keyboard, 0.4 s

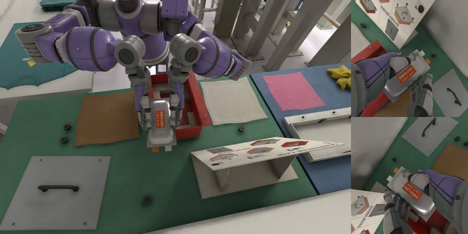R -31 490 326, 76 64 -11, -64 70 -32, 30, tips 68 88 86, 32 129 109, 5 138 117, -21 129 112. L -50 484 324, -77 59 -24, -63 -74 22, 31, tips 69 -88 87, 32 -130 109, 6 -138 117, -21 -129 112. Base. Camera 731, 2 84 54, 100 -2 0

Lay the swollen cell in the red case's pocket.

R> d44 w46 q4 x15 index 1 0 1 L> d42 w44 q4 x15 index -1 1 1
